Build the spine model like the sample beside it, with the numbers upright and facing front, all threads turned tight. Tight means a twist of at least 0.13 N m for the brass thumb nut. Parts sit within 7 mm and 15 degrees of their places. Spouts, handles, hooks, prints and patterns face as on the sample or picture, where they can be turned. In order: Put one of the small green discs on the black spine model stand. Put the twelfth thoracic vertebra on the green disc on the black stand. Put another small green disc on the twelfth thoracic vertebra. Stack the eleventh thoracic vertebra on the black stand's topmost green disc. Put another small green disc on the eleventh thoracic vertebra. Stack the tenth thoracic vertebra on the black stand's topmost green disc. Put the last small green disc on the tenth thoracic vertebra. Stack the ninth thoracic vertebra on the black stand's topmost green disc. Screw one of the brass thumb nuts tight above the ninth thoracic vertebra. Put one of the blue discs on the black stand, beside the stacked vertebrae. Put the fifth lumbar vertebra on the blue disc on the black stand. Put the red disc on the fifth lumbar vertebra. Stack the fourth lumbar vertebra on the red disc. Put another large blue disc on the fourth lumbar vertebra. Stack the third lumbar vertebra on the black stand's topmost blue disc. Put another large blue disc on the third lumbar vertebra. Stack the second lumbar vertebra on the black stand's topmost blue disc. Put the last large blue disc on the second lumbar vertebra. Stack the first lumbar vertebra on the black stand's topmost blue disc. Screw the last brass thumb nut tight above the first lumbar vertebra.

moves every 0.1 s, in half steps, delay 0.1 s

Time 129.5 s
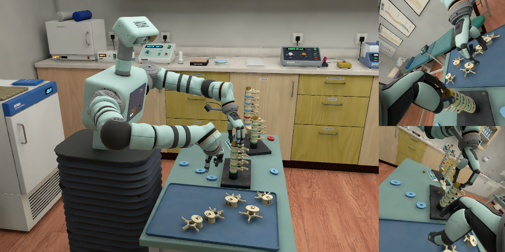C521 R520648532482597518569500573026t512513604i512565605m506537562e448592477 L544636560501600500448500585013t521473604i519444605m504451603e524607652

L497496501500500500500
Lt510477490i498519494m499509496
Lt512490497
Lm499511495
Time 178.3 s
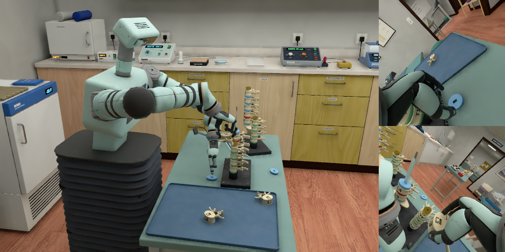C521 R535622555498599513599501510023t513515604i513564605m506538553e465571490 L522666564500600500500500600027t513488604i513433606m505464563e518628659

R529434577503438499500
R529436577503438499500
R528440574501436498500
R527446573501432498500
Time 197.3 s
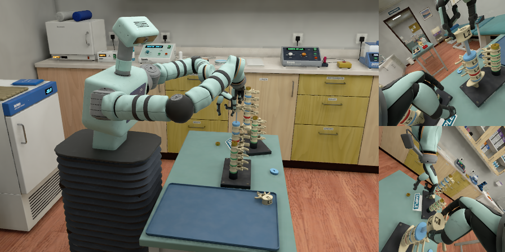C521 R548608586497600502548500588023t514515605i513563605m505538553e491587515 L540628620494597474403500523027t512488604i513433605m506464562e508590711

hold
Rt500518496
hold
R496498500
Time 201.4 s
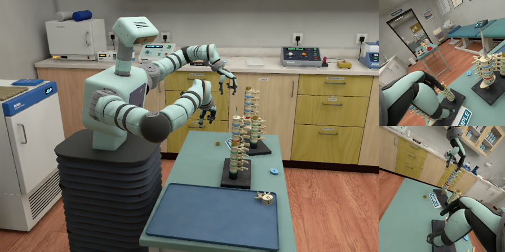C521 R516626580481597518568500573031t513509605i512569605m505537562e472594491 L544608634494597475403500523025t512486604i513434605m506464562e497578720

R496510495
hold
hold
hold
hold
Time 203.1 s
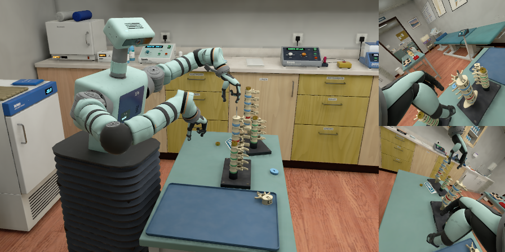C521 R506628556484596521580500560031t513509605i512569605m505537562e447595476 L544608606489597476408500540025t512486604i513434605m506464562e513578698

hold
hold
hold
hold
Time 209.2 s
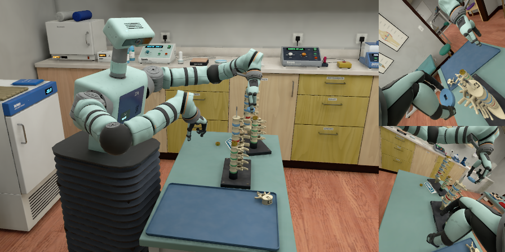C521 R506628556484596521580500560031t513509605i512569605m505537562e447595476 L557606585501600500510500600026t512488604i512436606m506463553e530590667

L447476511501512503500
L467498504501508503500t500492499i501508498
L485512503499504502500t500493499i501507499m500500501
L495510501
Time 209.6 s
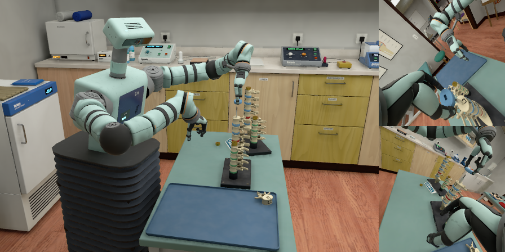C521 R506628556484596521580500560031t513509605i512569605m505537562e447595476 L548603587500600500517500598026t512488604i512436605m506462553e529590671

Lt501490499i501509499m500500502
Lt501486498i502514497m500500501
Lt501485498i502515497
Lt501485498m500500499
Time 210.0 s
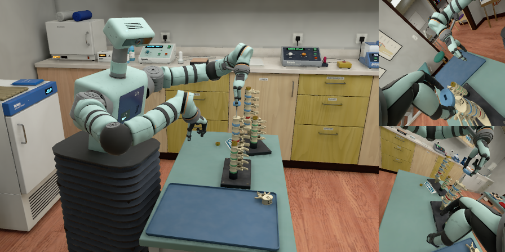C521 R506628556484596521580500560031t513509605i512569605m505537562e447595476 L548604587500600500518500598026t512488604i513436605m506462554e529590671

hold
L498498499
hold
L497498501t501486498i501513498
L497498501
Lt501487498i501512498m500500499
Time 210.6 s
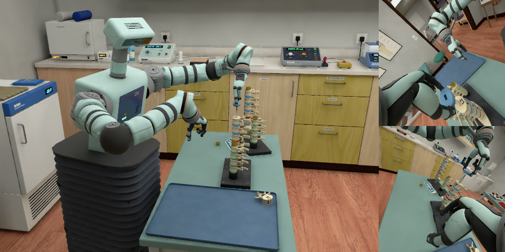C521 R506628556484596521580500560031t513509605i512569605m505537562e447595476 L548604587500600500518500598026t512488604i513436605m506462553e529590671

hold
L498498499t501488499i501511498
L499500497501498503500t501489499
L498504499501496505500
L498506499
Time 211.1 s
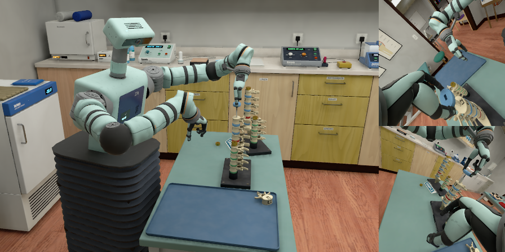C521 R506628556484596521580500560031t513509605i512569605m505537562e447595476 L548605586498600501516500599026t512488605i513436605m506462552e529590670

L497508501
L497508501
L499508502
L497508501
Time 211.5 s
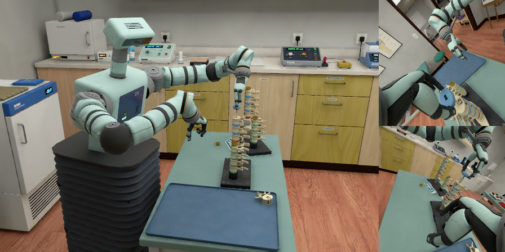C521 R506628556484596521580500560031t513509605i512569605m505537562e447595476 L548608586497600501516500599026t512488605i513436605m506462552e529592670

L497508501
L497508501
L497508501
L497508501
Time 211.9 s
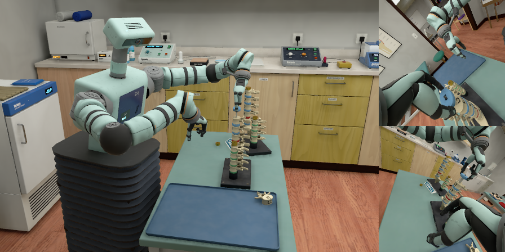C521 R506628556484596521580500560031t513509605i512569605m505537562e447595476 L548610586498600501516500599026t512488605i513436605m506462552e529593671

L497504501
L497500501
hold
hold
L499502502501500503500
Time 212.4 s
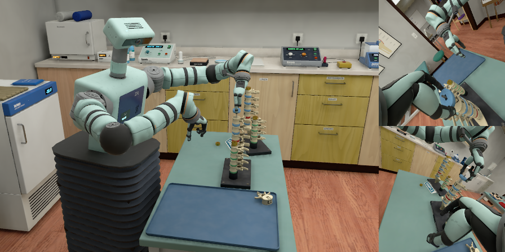C521 R506628556484596521580500560031t513509605i512569605m505537562e447595476 L548611586498600501516500599026t512488605i513436605m506462552e529594671

L500506500501500505500
L500506500501500510500
L500504500503500515500
L498508499502500513500
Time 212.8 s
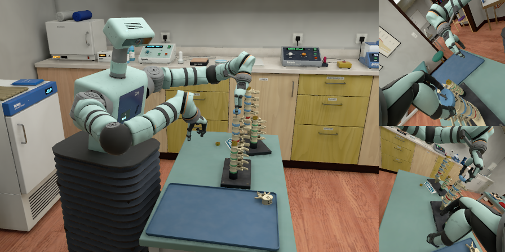C521 R506628556484596521580500560031t513509605i512569605m505537562e447595476 L548613586491600502516500599026t512488605i513436605m506462552e529595670

L497516501500500507500
L497516501
L497512501
L497506501
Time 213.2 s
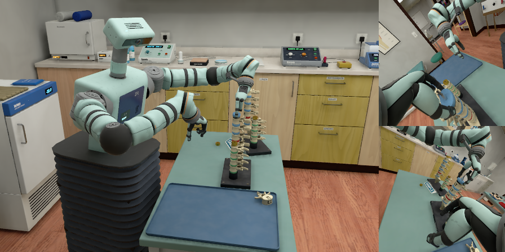C521 R506628556484596521580500560031t513509605i512569605m505537562e447595476 L548617586486599502516500599026t512488605i513436605m506462552e529597670

hold
hold
R512504491497498498500t500501500i500499500 Lt501491499i500508499
R530510480494496494500 L499496502501500503500t500497500i500503500
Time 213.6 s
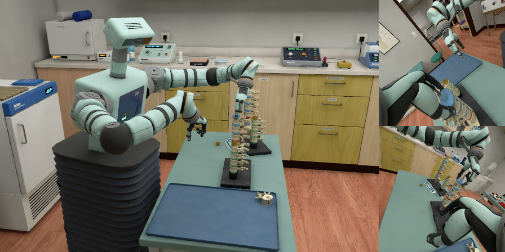C521 R506628556485597521580500560031t513509605i512569605m505537562e447595476 L548617586486599502516500599026t512488605i513436605m506462552e529597670

R554522467489492491500 Lt500501500i500499500
R574534455483488485500 L497494501t500502500
R585544450481488482500 L495480501499502497500t500502500i500498500
R586548448479488481500 L487464506t500502500i500498500
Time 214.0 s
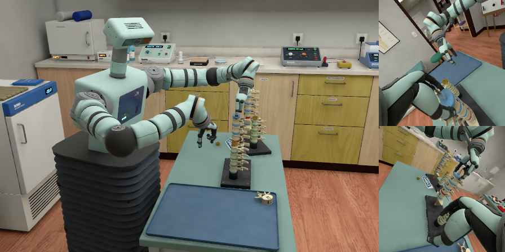C521 R520635547491599511576500566030t513510605i513569605m505537562e452600480 L548617586485599502516500599029t512490605i513435605m506462552e529596669

R586550448477488480500 L469464521500504496500t500505500i500493500m500500502
R587550449478488478500 L455478538499508495500t500504500m500501505
R590548448482490480500 L446510561499514495500m500501507
R593548448483490481500 L445546579499518495500t501500500m500501506
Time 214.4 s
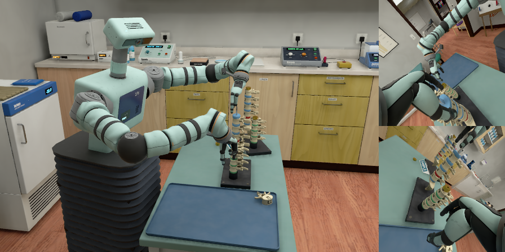C521 R541646535505600495569500573030t513510605i513569605m505537562e460608487 L541612592490599502521500598035t512494605i513428605m506463555e526594679

R592546449485490482500 L460568588497522494500m500500505
R589542450486492485500 L477580591499522495500
R576538456489494487500 L492586590499522495500
R557532466493496489500 L501588591499520495500m499500501
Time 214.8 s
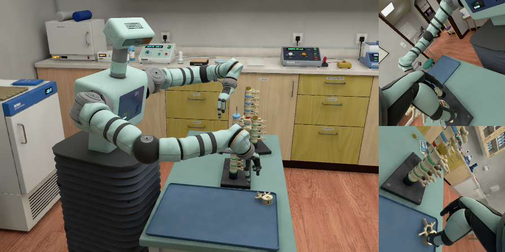C521 R561657524516598487563500577030t513510605i513569605m505537562e470613501 L534627612495600501536500593035t513493605i513428605m506464561e515601698

R534526478495498493500 L502586592500518496500
R515518490 L501582591499516497500
R505508496 L499582590499514497500m500500501
R498500499498500499500 L498580587500512496500
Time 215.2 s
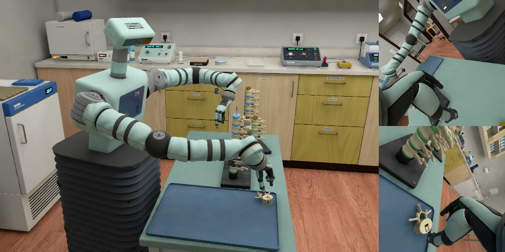C521 R569663519520597485562500578030t513510605i513569605m505537562e475613509 L535650634499600500549501587035t513493605i513428605m505464562e503604709

L497570572502510497500
L495560553501508498500
L496544528
L497526512
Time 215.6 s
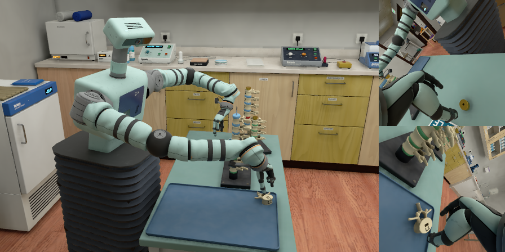C521 R569663519520597484562500579030t513510605i513569605m505537562e475613509 L535663646500600499554501584035t513493605i513428605m505464563e497607713

L498510503
hold
hold
hold
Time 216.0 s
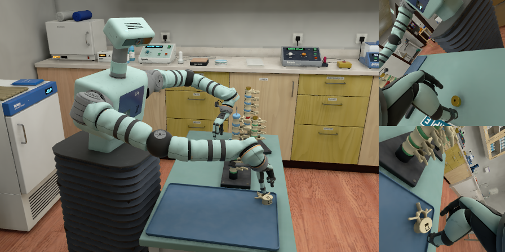C521 R569663519520597484562500579030t513510605i513569605m505537562e475613509 L535665647500600500554500584035t513493605i513428605m505464563e497608713

hold
hold
R493496500
hold
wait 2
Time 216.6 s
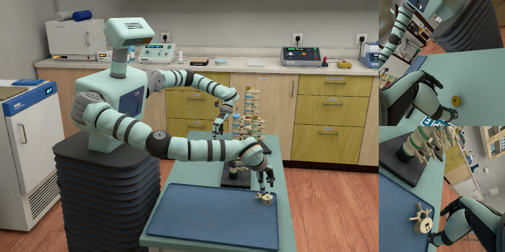C521 R568663519520597484562500579030t513510605i513569605m505537562e475613508 L535665647500600500554500584035t513493605i513428605m505464563e497608713

R496506500 L497508498t500495500i500505500
R496520500 L497520498t500491500
R496532500 L496532500t500496500
R496536500 L496538500t500497500i500505500
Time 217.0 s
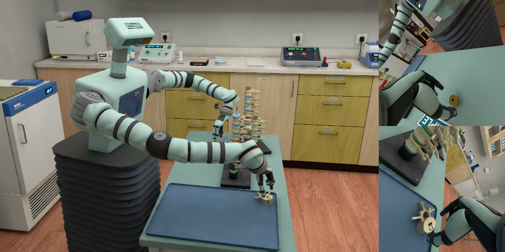C521 R569669519520597484562500579030t513510605i513569605m505537562e475615510 L534671647500600500554500584027t513488605i513432605m505464563e497612713

R496528500 L497528498t500497500i500505500
R496516500 L497516498
R494504499 Li500503500
Lt500492499i501509499m500500498
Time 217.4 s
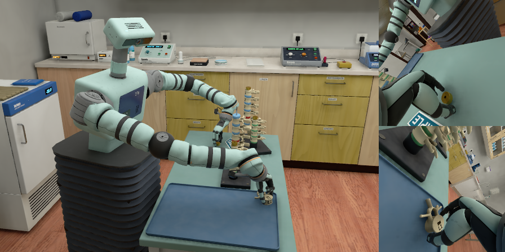C521 R569673519520597484562500579030t513510605i513569605m505537562e476617513 L534675647500600500554500584022t513485605i513437605m505464563e496615712

L498496499t500499500i500501500m500499500
hold
Rt500503500i500497500 Lm500500501
R496496500499500497500t500505500i500495500
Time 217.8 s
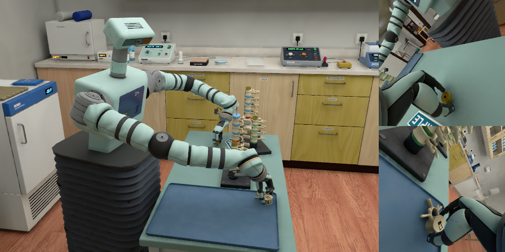C521 R569673519520597484562500579030t513510605i513568605m505537562e476617513 L535675647500600500554500584020t513483605i513438605m505463562e496615712

R495498501498500496500i500495500
Rt500505500i500495500
Rt500504500i500495500
Rt500501500i500498500
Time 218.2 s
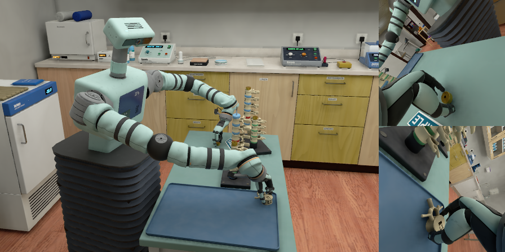C521 R569673519521596483562500579023t513515605i512563606m505537562e475618512 L534675647500600500554500584021t513484605i513438605m505463563e496615712

Rt500507499i501492499m500500499
Rt501514497i502486497m500500497
R494492499500502500500t501518496i502482496
R490480497502506501500m500500497
R483470493502512501500t501518496i502481495m500500497
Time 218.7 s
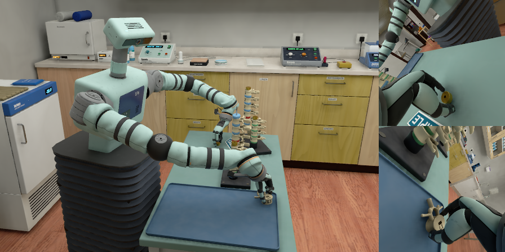C521 R568670519520596483565500576021t513516604i513562605m505537559e474618510 L535675647500600500554500584021t513484605i513438605m505463562e496615712

R465470484502532501500
R446478478500552500500t501518496m500500497e444488410
R433490472500562500500 Le506496497
R426500473502568501500
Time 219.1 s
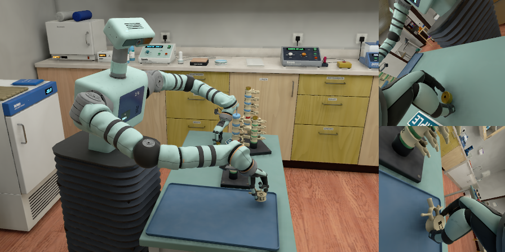C521 R558667514513596476586501551021t513516604i513562605m505537556e463615492 L534675647500600500554500584021t513484605i513438605m505463563e497615712

R424502472503570499500m500500498
R425502470503570499500
R424500467503570499500
R422498464502568501500m500501498
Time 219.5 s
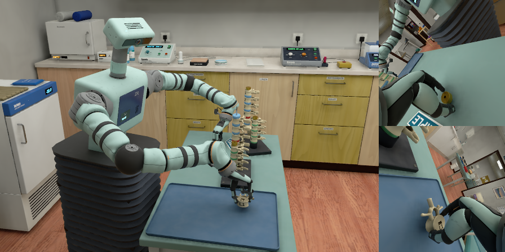C521 R539668506499597474600499493021t513516604i513562605m505537554e452616483 L534675647500600500554500584021t513484605i513438605m505463562e497614712

R421496461501568503500
R425492459499568502500
R430490457499570502500
R433492456502572501500
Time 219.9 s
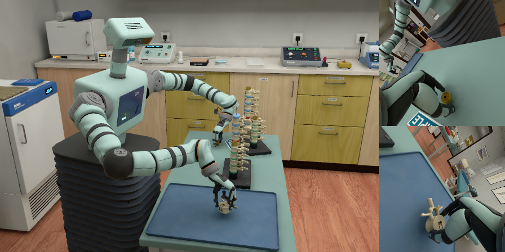C521 R524667498488597477587499450021t513516604i513562605m505538553e446616479 L534675647500600500554500584021t513484605i513438605m505463562e497614712

R437496457501570503500
R443498458501568503500
R454508464499558502500e503496499
R465520473499544502500
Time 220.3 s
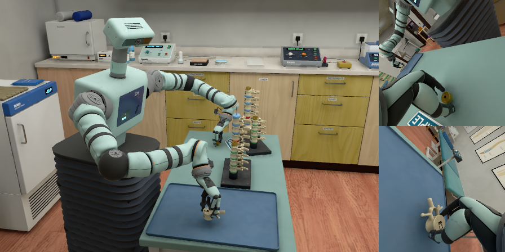C521 R512668489479597486553499415021t513516604i513562605m505538552e443616478 L534675647500600500554500584021t513484605i513438605m505463562e497614712

R480522483501526503500
R490518494502512501500t501513497i502487497
R497510498500504500500t500508499i501492499
hold
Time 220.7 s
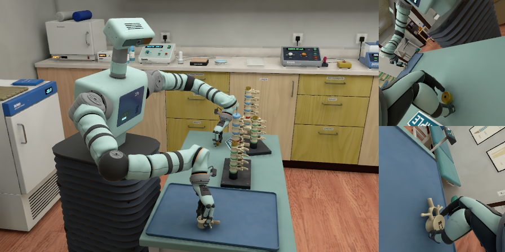C521 R509673487477597489541500409022t513516604i513562605m505538552e444617478 L534675647500600500554500584021t513484605i513438605m505463562e497614712

R497498501
hold
R497496501
hold
Rt500504499i500495499
R497496501501500498500t500500499i500499500
Rt500499500i500501500
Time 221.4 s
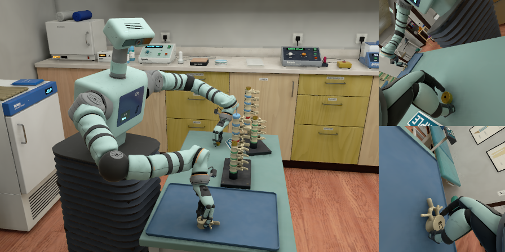C521 R509673487477597489541500409023t513515605i513562606m505538552e443617478 L534675647500600500554500584021t513484605i513438605m505463562e497614712

Rt500499500i500502500
Rt500498500i500503500
Rt500497500i500503500
R498490499500496500500t500495500i500506500m500499504
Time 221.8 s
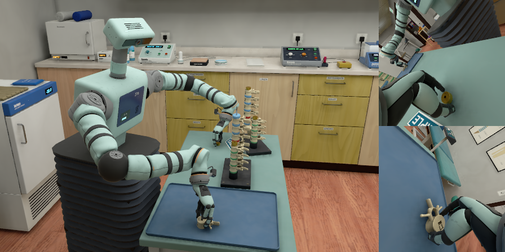C521 R509673487477597490541500409026t513513604i513565606m505538552e443617478 L534675647500600500554500584021t513484605i513438605m505463562e497614712

R497476501500488500500t500496500i500504500m500498506
R499470502501470498500m500499507
R500472504502444497500t500499500m500500506
R497478505505426496500
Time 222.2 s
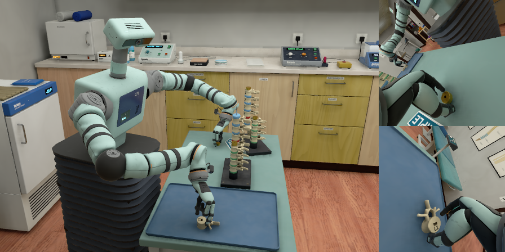C521 R509668487480597486557500418031t513509604i513569606m505536559e438615475 L535675647500600500554500584021t513484605i513438605m505463562e497614712

R497486505505418496500m500500503
R498494503505416496500
R498496503507416495500
R496498502510416499500
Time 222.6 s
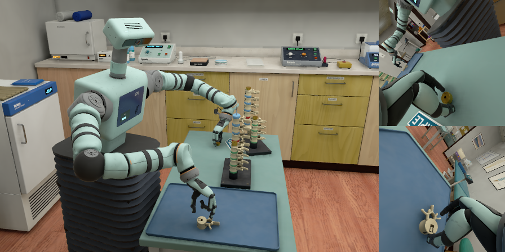C521 R510666488493598481594500467032t512509604i513569606m505536562e423611469 L534675647500600500554500584021t513484605i513438605m505463562e497614712

R496498502511414502500e463462488
R495496501511414502500
R494492499511416502500
R496488495511418502500
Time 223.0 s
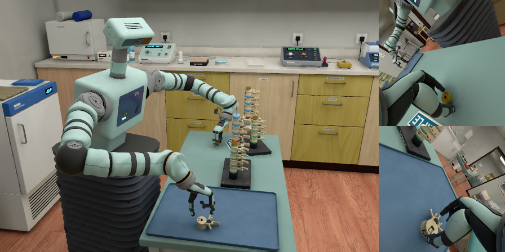C521 R509666489503599488592502539032t513509604i513569606m505536562e418603467 L534675647500600500554500584021t513484605i513438605m505463562e497614712

R496484495511418504500
R498480496510416506500
R498476496508416507500
R499478495505424507500
